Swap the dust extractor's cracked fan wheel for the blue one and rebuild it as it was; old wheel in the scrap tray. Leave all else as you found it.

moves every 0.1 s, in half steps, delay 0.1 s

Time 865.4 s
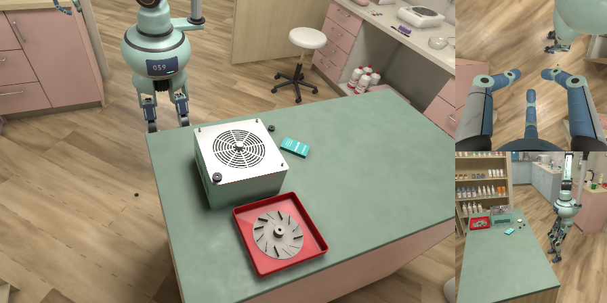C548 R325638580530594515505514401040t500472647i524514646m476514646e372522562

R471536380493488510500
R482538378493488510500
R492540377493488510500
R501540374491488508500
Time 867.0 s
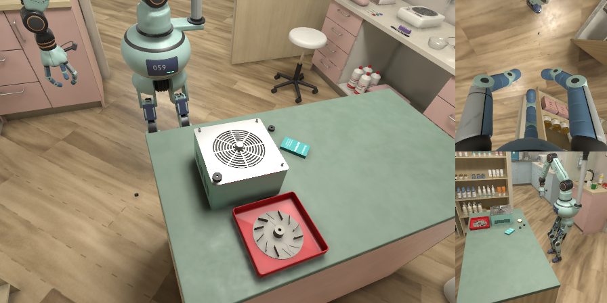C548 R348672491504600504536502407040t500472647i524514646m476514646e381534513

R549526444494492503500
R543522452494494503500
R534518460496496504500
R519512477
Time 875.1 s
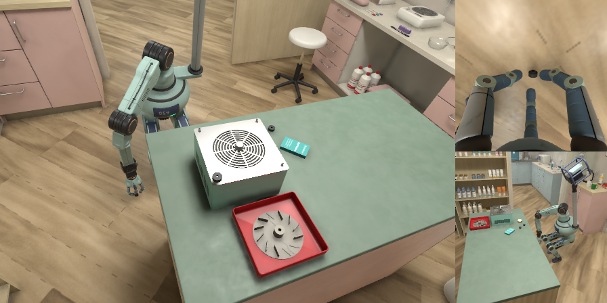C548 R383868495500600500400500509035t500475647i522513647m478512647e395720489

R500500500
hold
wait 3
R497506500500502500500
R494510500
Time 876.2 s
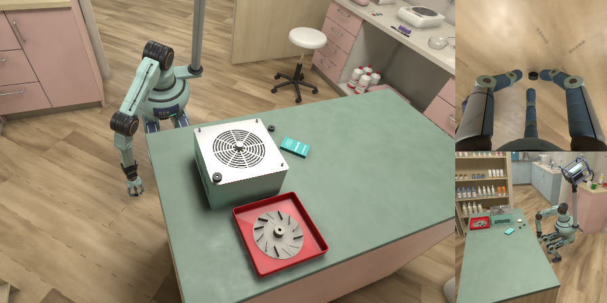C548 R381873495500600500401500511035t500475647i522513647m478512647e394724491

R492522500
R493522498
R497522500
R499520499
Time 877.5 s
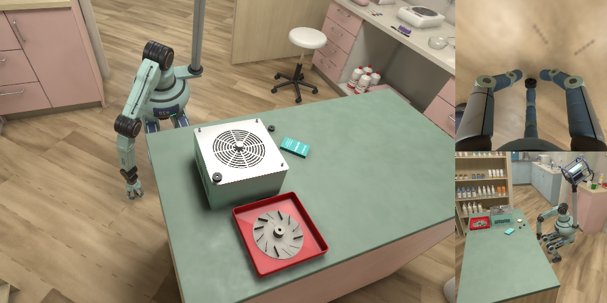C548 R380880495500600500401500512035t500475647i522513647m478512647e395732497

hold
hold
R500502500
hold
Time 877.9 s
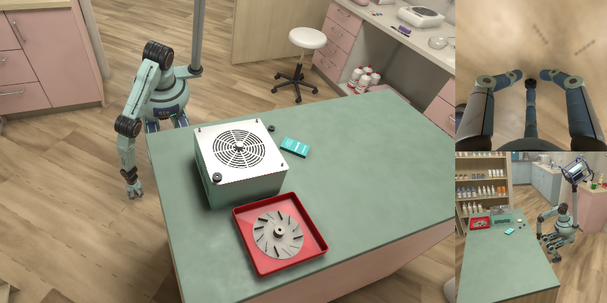C548 R380881495500600500401500512034t500475647i522513647m478512646e395732498

R500502500m500501500
hold
hold
R500504500m500501501
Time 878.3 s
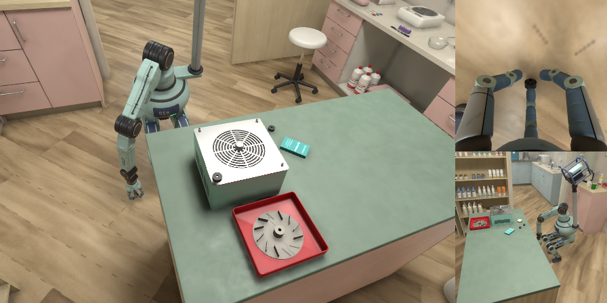C548 R380881495500600500401500512035t500475647i522513647m478512646e395732498

hold
R500504500
hold
hold
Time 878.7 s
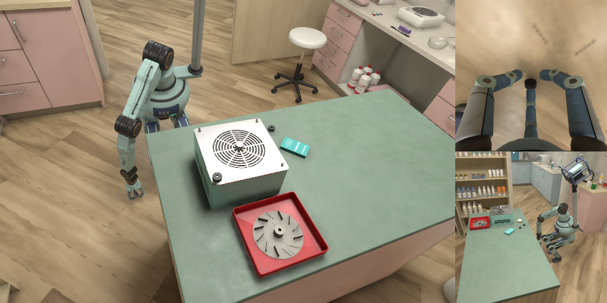C548 R380881495499600500401499512034t500475647i522513647m478512646e395732498

R502504496
R503504492m500502502
R505504490
R505504490
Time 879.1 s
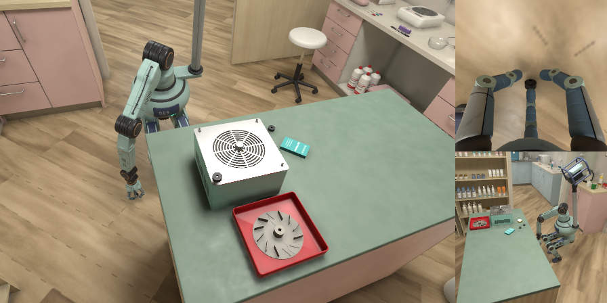C548 R380881494499600501401499512035t500475647i522513647m477513647e396732497

R505506490
R503506489
R503504492
R503502492m496503502
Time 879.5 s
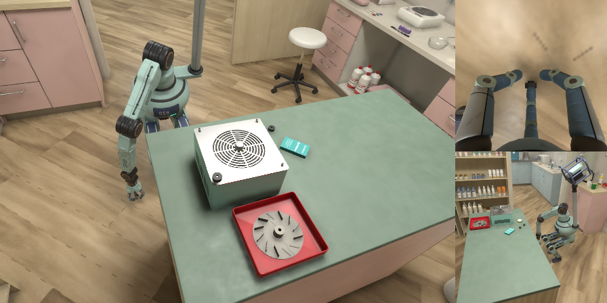C548 R381881492499600500401499512032t500475647i522513647m481511646e397732497

R502496496
R499490501m496503501
R495486507
R494484511m500499499
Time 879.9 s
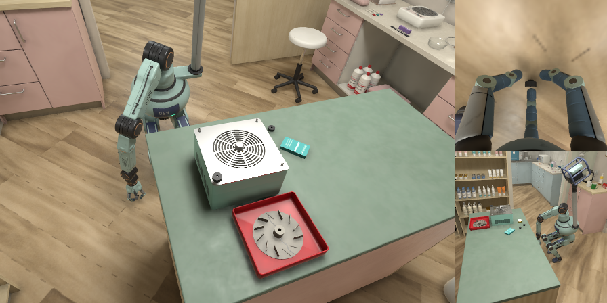C548 R381879492500600500401500512036t500475647i522513647m477514648e396730496

R494488511
R495492510
R497496508
hold
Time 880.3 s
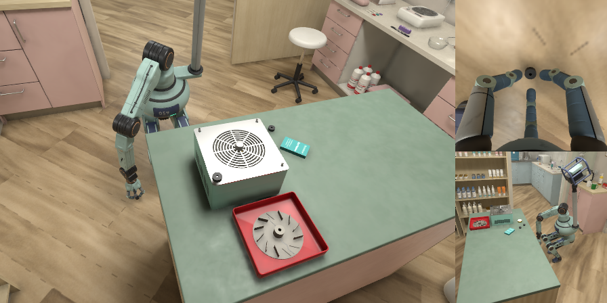C548 R380877494500600500401500512035t500475647i522513647m477513647e394728495

hold
hold
hold
R500506503
R501512504
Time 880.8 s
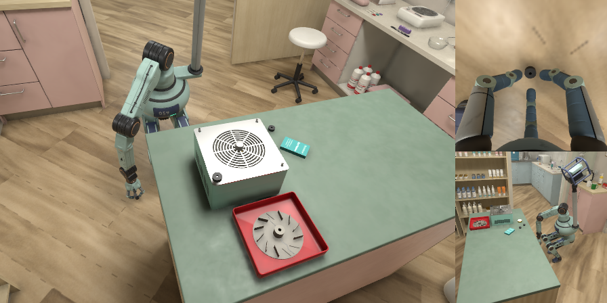C548 R380877494500600500401500512035t500475647i522513647m477513647e394729495

R500516503
R498518504
R498522504
R500522503
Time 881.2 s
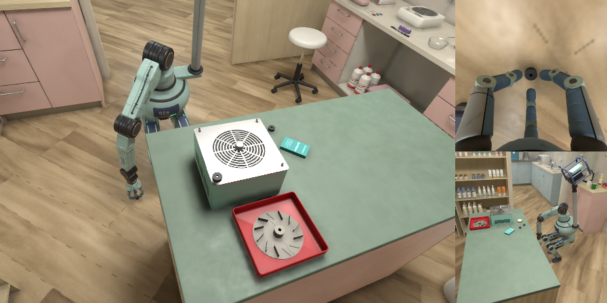C548 R380881495500600500401500512035t500475647i522513647m477513647e395733498

R500522500
R499522499
R499518499
R500512500
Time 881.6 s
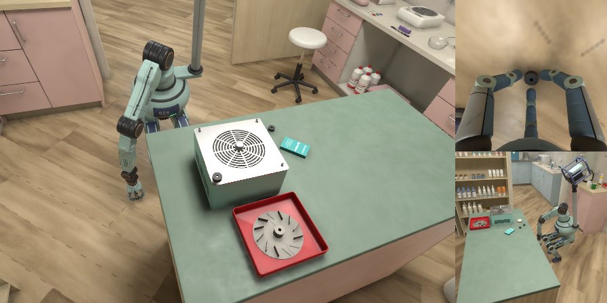C548 R380886495500600500401500512035t500475647i522513647m477513647e396737502

R500508500
hold
hold
Rt500505500i496497500m505497500
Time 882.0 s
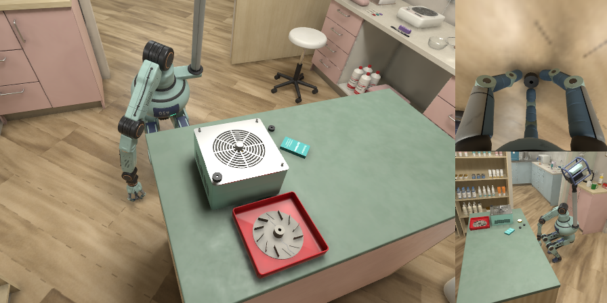C548 R380887495500600500401500512035t500475647i522513647m477513647e396739503

hold
Rt500505500i496497500m505497500
Rt500505500i495498500m505497500
Rt500505500i495498500m505497500
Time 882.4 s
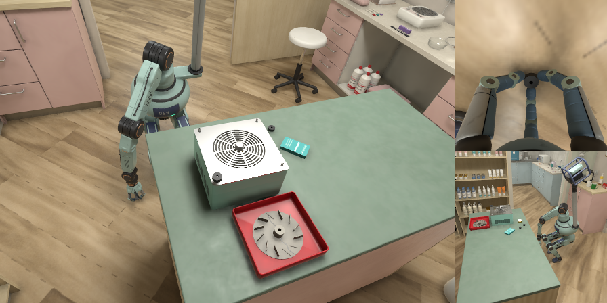C548 R380887495500600500401500512024t500480647i518510647m483510647e396739503

Rt500500499i499500500m505497500
Rt500503499i496497498m505497498
Rt500508496i490493494m511494494
Rt500513494i484490491m516491490
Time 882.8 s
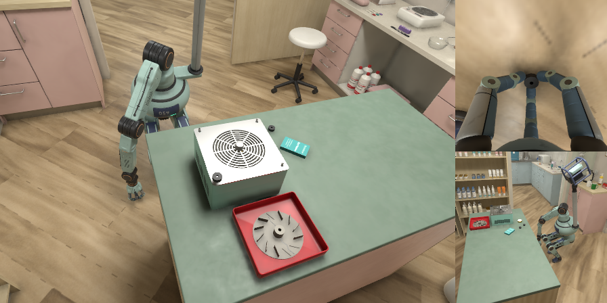C548 R380887495500600500401500512021t500481647i517509647m485509647e396738503

Rt500513494i483491491m516491490
hold
hold
R500494500
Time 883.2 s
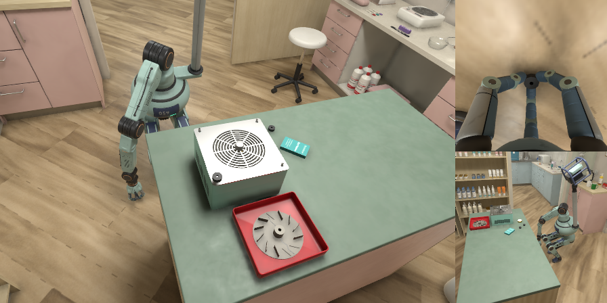C548 R380887495500600500401500512019t500482646i516508646m485508646e396739503

R500486500
R499478499
R499472499
R497462494
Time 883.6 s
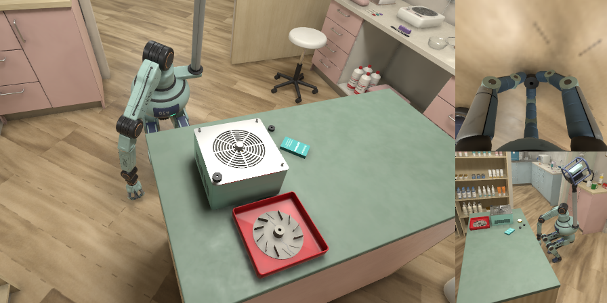C548 R380882495500600500401500512019t500482646i516508646m485508646e395734499

R495454491
R489446488
R486440485
R481432482
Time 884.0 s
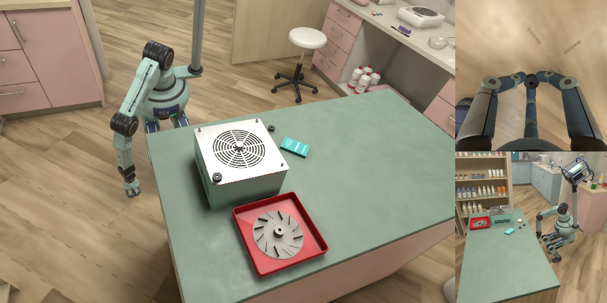C548 R377871492500600500401500512019t500482646i516508646m485508646e392722492

R477422478
R473412476
R466400477
R460392477
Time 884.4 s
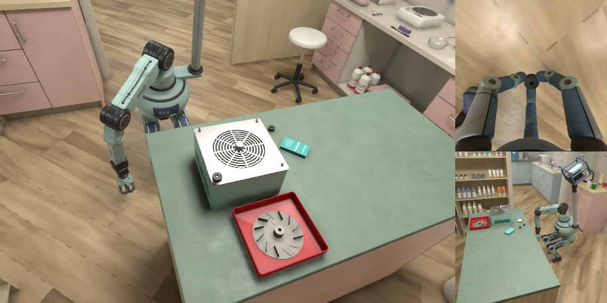C548 R370849486500600499401500512019t500482646i516508646m485508646e386704485

R456386478
R453384484
R449382489501498499500
R449384501501486499500
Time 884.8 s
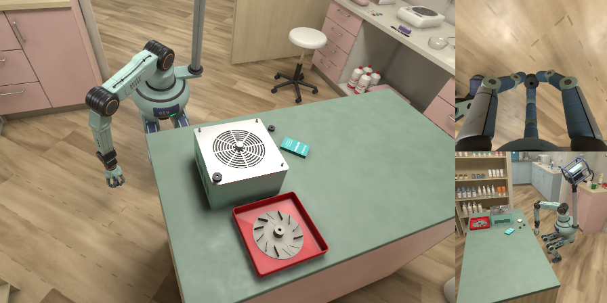C548 R361827483500600499401500511019t500482646i516508646m485508646e379679483

R449384512500470500500i483493491m515490491
R448384523501456501500
R452386533503446500500
R454388542503442500500
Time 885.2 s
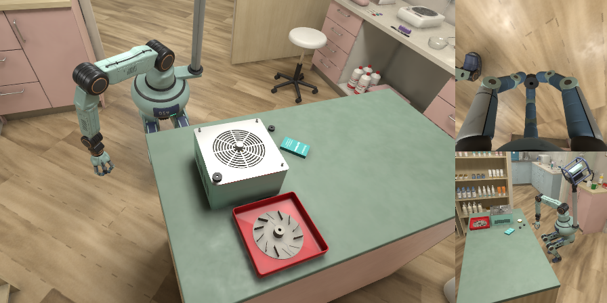C548 R350802487500600499402500481019t500482646i515509646m484507646e374655489

R453390549501442501500
R454396553500444500500i485491492m517492491
R455394558501444499500
R458394558503444500500
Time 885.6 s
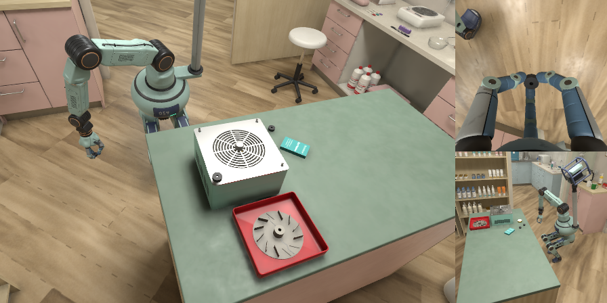C548 R340778498500600499418499442019t500482646i515509646m484508646e370634501

R457396556501444501500
R458394558501444501500
R461392561503442500500
R465394562503444500500
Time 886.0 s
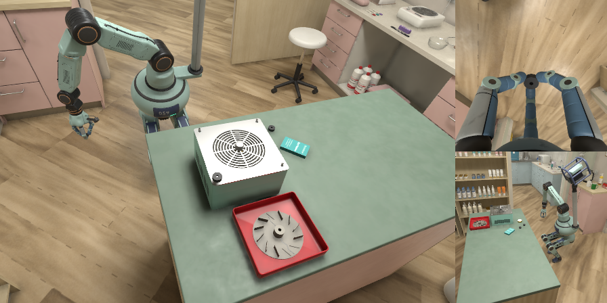C548 R331755510500600499450499414019t500482646i515509646m485508646e373615515

R469394564503444500500
R472394564503444500500
R475394567501444499500
R479394568501444499500
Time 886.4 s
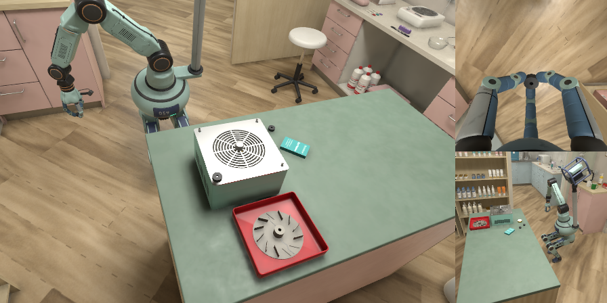C548 R325731524500600499489499401019t500482646i515509646m485508646e380601528

R483394570501444501500i485490492m517493491
R484392572501442501500
R486394570501444499500
R486400567501448499500
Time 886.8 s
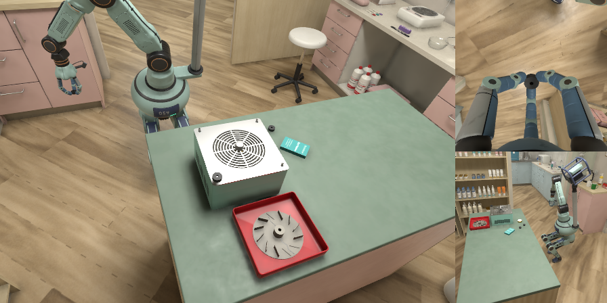C548 R322708539500600499531499405019t500482646i516508646m486509646e390592538

R485404563503452500500
R488416555503470500500i483493491m515490491
R491438541
R495464524
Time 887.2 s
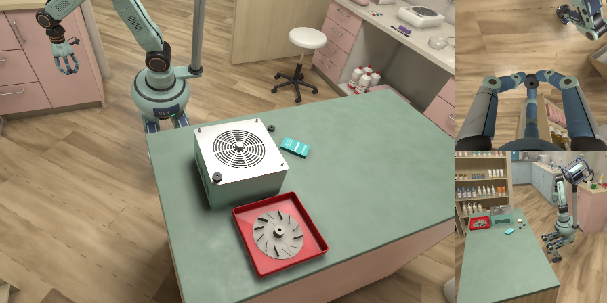C548 R319690551500600500552500414019t500483646i516508646m485509646e396588544

R497486508500500500500t500510496i485494493m513491493
hold
hold
Rm514492492
